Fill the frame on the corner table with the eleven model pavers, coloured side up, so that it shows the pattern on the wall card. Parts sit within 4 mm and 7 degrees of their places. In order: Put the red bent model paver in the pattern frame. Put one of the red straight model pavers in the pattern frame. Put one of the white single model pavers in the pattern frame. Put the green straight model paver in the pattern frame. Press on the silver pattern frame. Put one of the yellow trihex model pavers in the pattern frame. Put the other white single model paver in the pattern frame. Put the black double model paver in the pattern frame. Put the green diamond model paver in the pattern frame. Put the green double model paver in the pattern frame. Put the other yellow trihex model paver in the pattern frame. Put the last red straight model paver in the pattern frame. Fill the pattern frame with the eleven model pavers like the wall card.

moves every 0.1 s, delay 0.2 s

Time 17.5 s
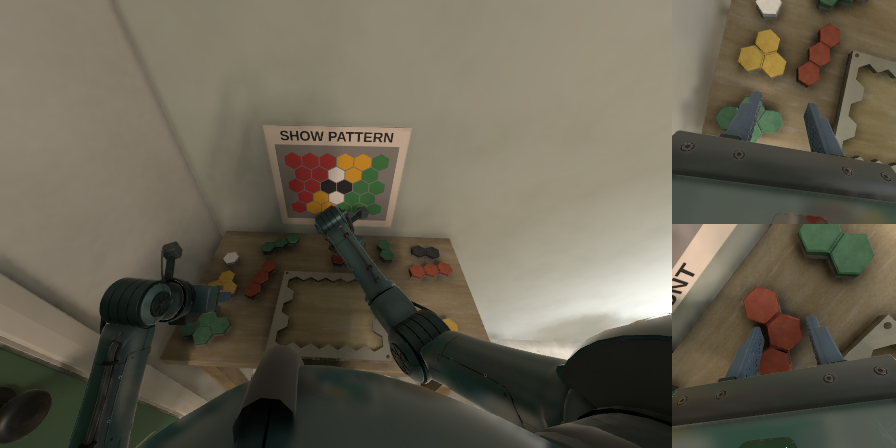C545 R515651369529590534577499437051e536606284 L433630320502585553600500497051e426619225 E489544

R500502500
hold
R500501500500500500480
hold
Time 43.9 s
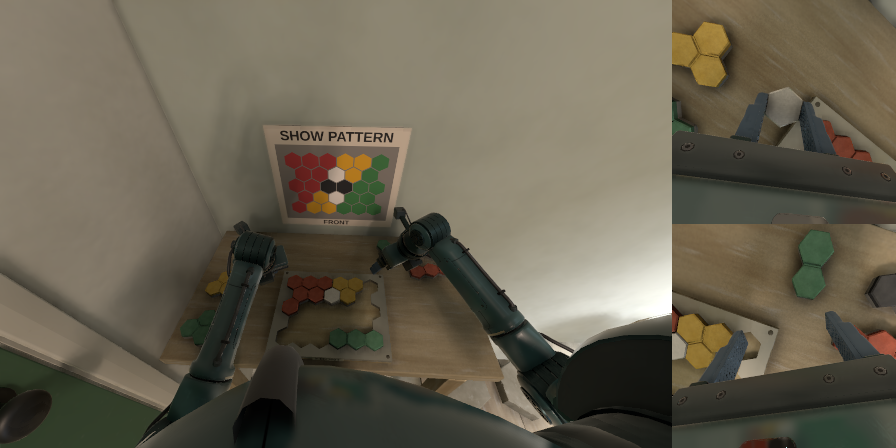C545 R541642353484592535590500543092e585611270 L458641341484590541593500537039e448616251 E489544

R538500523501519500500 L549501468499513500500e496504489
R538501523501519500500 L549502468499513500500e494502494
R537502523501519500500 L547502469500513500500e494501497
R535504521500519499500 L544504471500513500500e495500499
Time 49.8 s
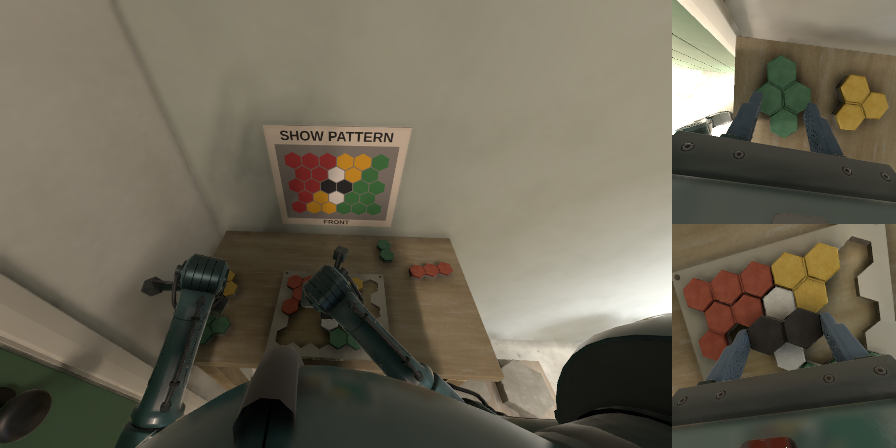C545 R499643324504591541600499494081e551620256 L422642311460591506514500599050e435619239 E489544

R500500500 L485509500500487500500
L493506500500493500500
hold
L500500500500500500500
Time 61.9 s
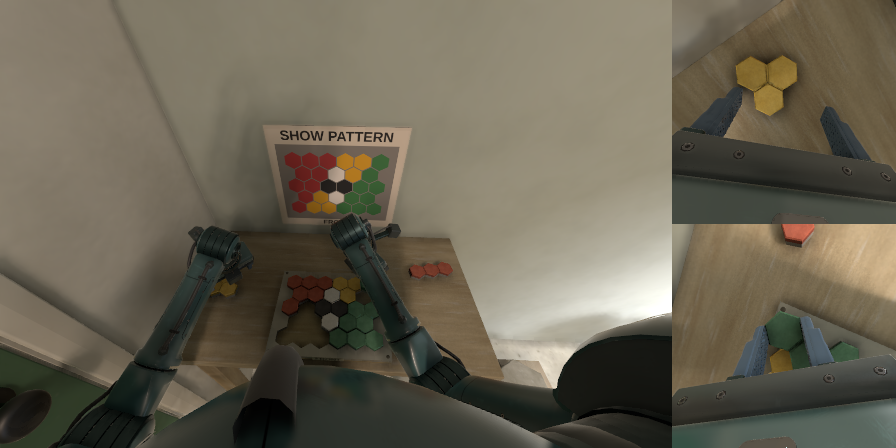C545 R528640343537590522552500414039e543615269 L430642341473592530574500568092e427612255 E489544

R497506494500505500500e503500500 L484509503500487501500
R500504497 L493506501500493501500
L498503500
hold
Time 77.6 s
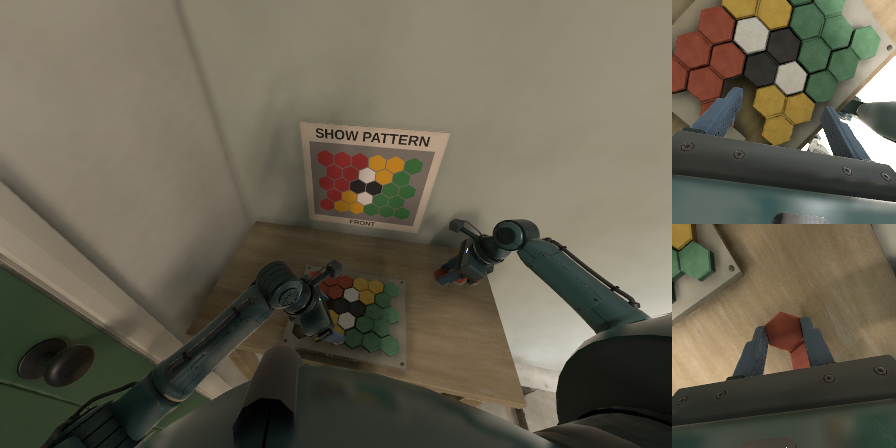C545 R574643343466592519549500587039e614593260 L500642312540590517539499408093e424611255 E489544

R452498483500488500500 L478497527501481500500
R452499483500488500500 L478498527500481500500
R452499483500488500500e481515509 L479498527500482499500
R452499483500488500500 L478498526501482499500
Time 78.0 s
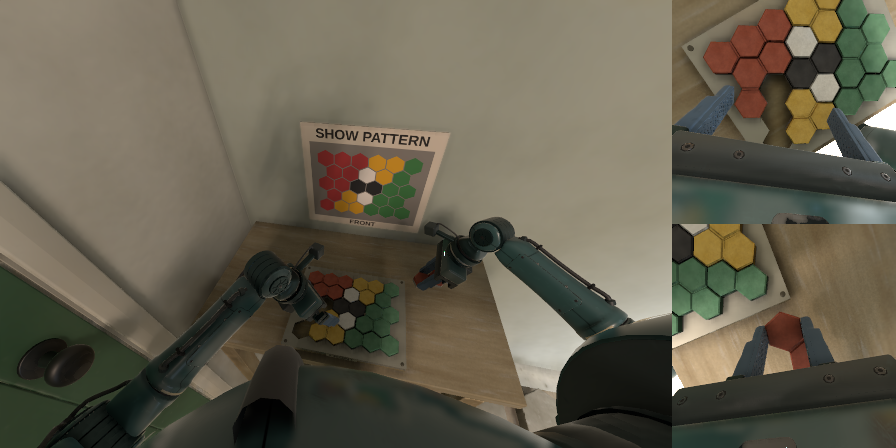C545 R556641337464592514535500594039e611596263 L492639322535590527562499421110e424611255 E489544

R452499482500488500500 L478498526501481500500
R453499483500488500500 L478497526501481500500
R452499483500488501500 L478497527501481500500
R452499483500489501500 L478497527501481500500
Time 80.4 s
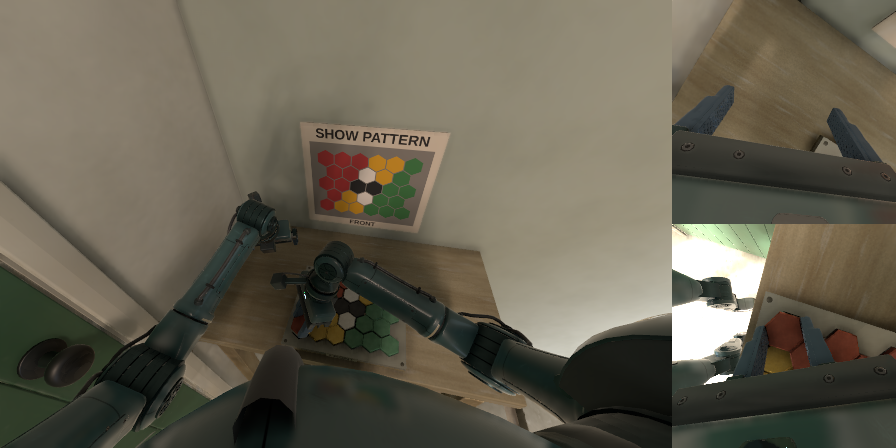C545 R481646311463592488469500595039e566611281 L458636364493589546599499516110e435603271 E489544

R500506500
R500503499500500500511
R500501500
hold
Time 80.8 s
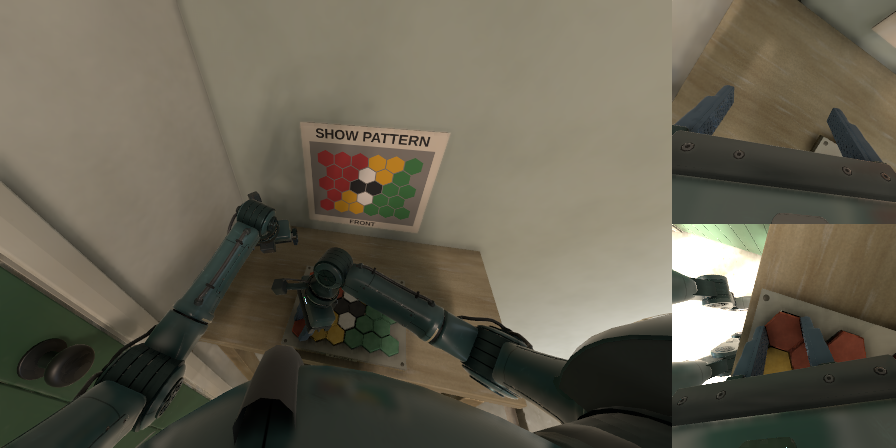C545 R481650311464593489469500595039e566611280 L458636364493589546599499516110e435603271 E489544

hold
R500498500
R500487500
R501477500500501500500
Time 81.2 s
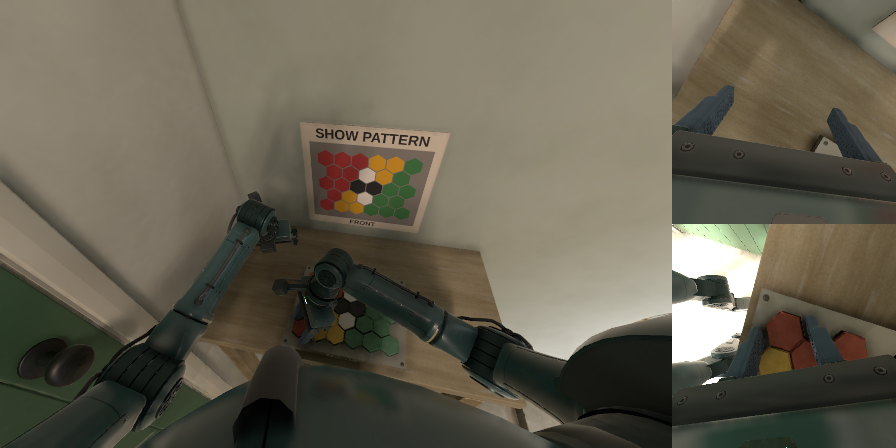C545 R481651311464592488469500595050e566611280 L458636364493589546599499516110e435603271 E489544

R504477501500505500500
R509483501500510500540
R518490502499515500540
R525493504499519501540e520506482
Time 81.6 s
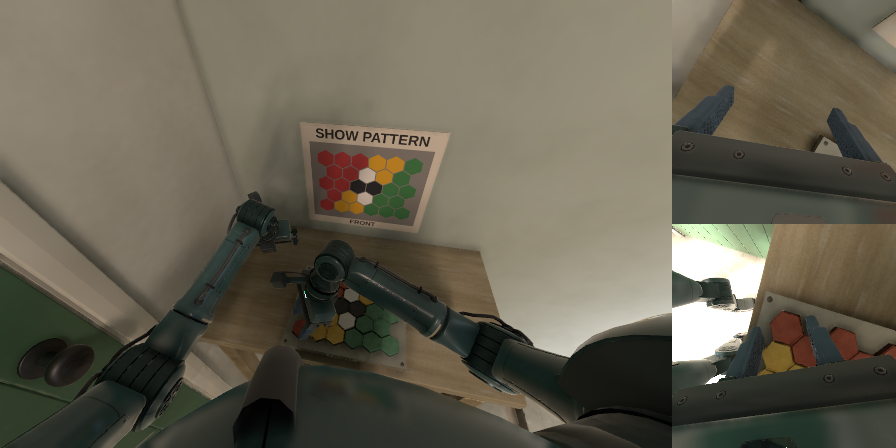C545 R482643311463592489471500596050e566610281 L458636364493589546599499516110e435603271 E489544

R529496504500520501540
R531498504500521501537
R531499505500520501500
R531499505500520501500
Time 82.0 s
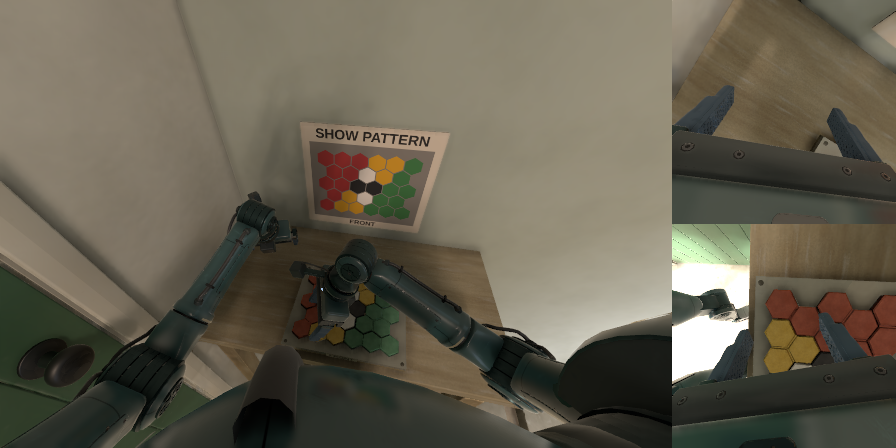C545 R491640312461592498496500600082e574612275 L458636364493589546599499516110e435603271 E489544

R530499504500520501500
R530499504500521501500
R530499504500521500500
R531499505500520500500
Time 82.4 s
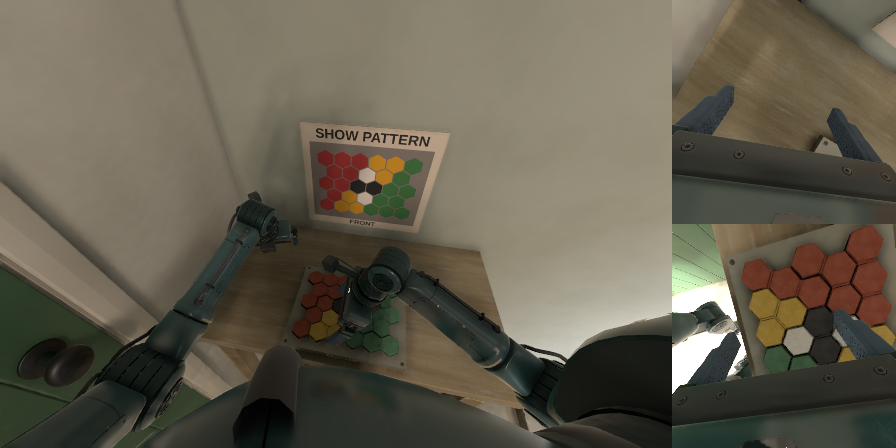C545 R504639313460591510525500597110e584613266 L458636364493589546599499516110e435603271 E489544

R531499505500520501500
R531499505501520501500
R530499504501520500500
R530499504500520500500e509498477
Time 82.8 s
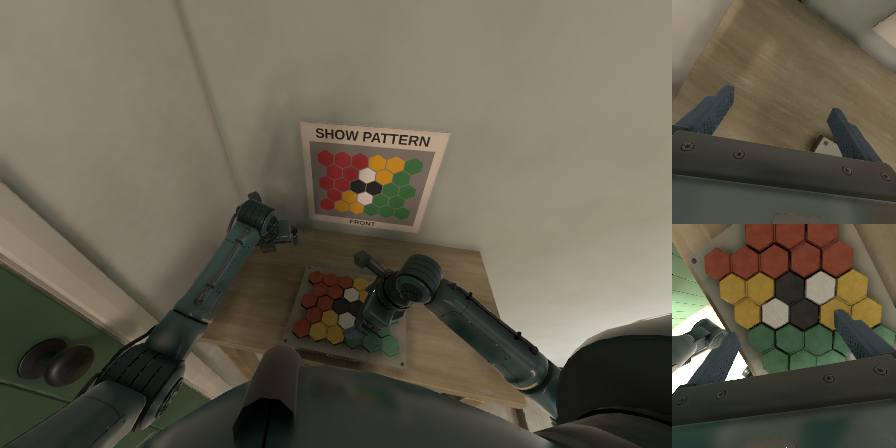C545 R517639315464591522552500585110e592611257 L458636364493589546599499516110e435603271 E489544

R531499504500521501500e507498477
R531499504501520501500
R531499505501520500500
R531499505501520500500
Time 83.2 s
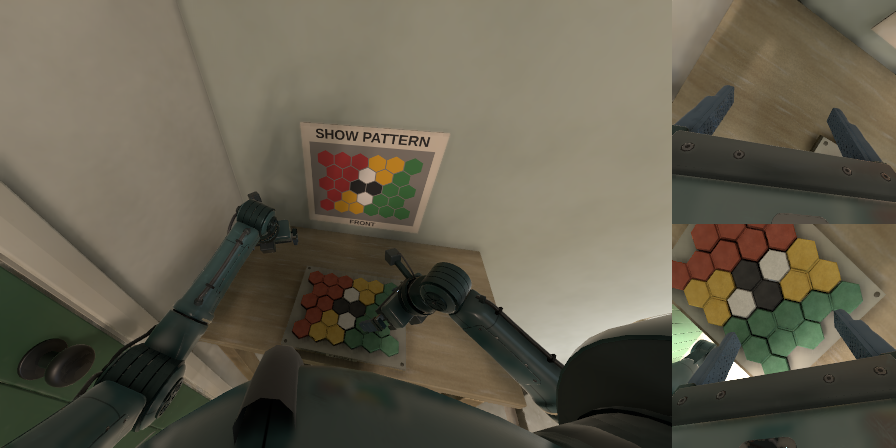C545 R530638317471590532575501566110e596610248 L458636364493589546599499516110e435603271 E489544

R530499505501521500500
R530499504501521500500
R530498504501520500500
R531499504500520500500
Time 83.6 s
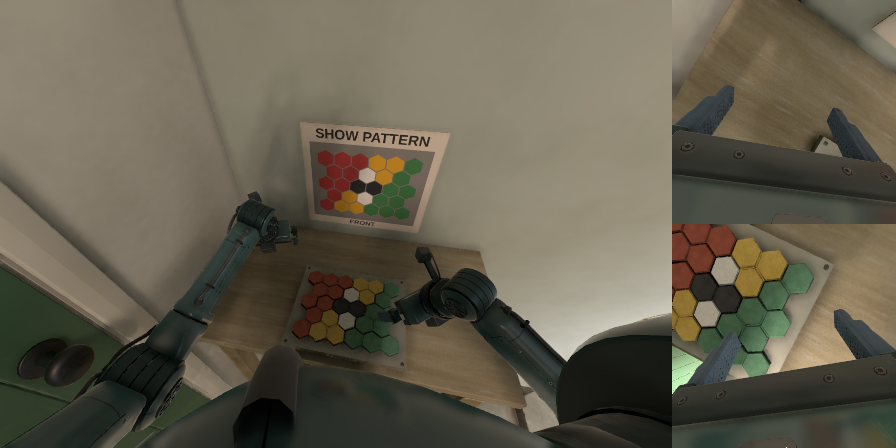C545 R542638319481589541591500542110e598609240 L458636364493589546599499516110e435603271 E489544

R530499504500520500500
R528499504501520499500
R521499503501518499500
R514500502501514500500
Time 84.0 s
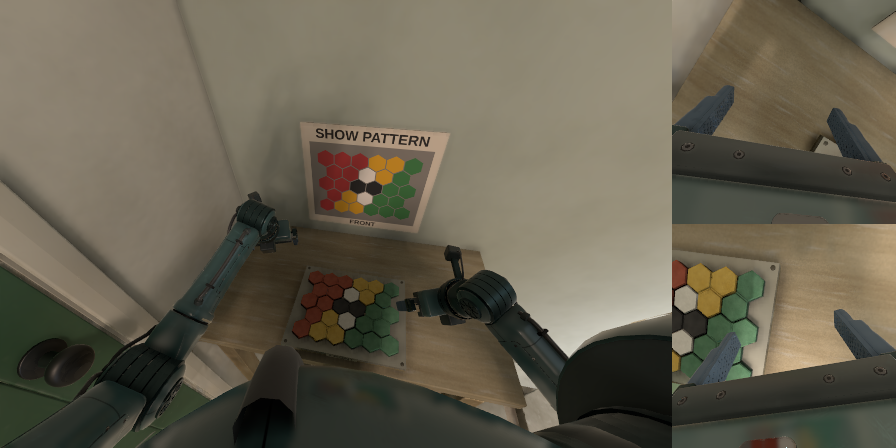C545 R555637320493589545599501514110e597609234 L458636364493589546599499516110e435603271 E489544

hold
R502500500500502499500
hold
R500500500500500500500
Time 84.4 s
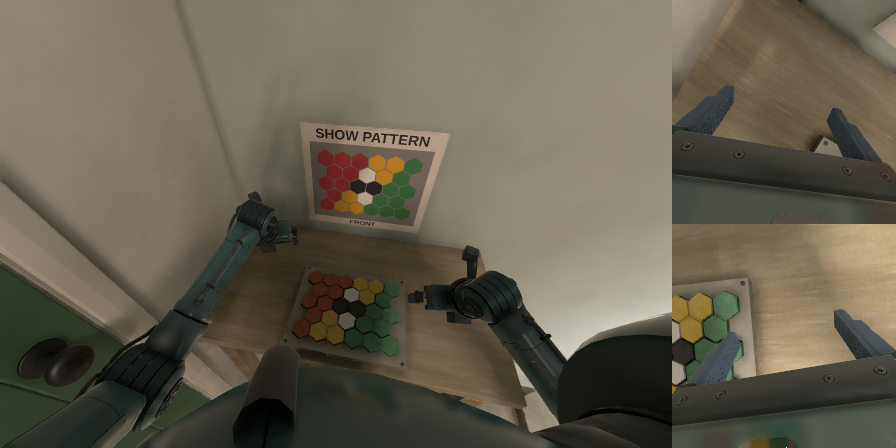C545 R562637321502588547600500494110e595611232 L458636364493589546599499516110e435603271 E489544

R500500500
hold
hold
hold
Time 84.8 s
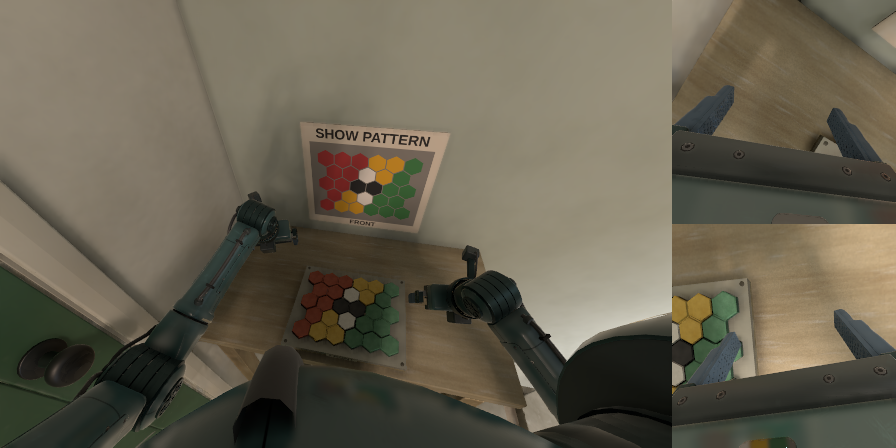C545 R562637321503588547600500494110e594611232 L458636364493589546599499516110e435603271 E489544

hold
hold
hold
hold
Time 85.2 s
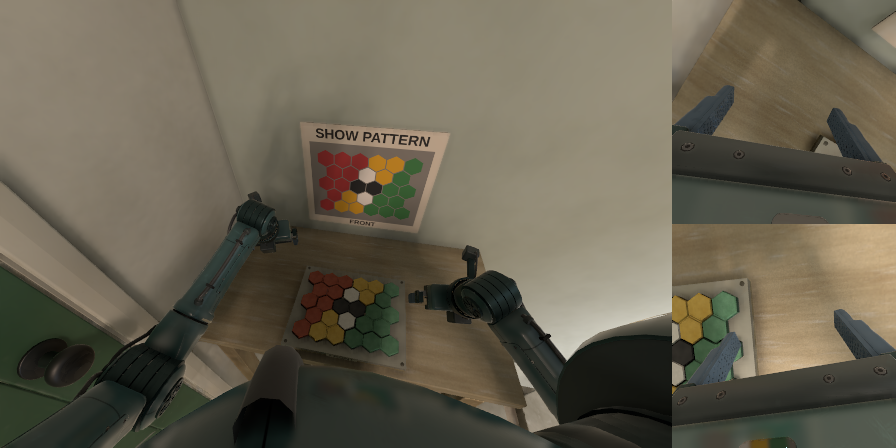C545 R562637321503588547600500494110e594611232 L458636364493589546599499516110e435603271 E489544

hold
hold
hold
hold
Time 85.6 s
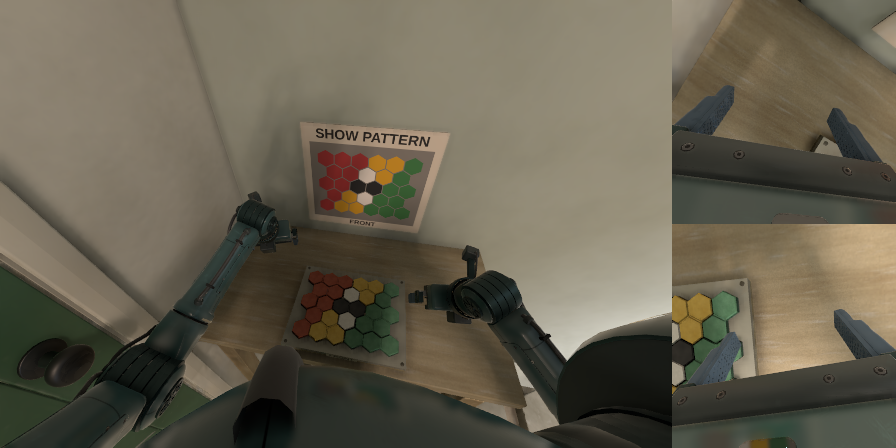C545 R562637321503588547600500494110e594611232 L458636364493589546599499516110e435603271 E489544

done
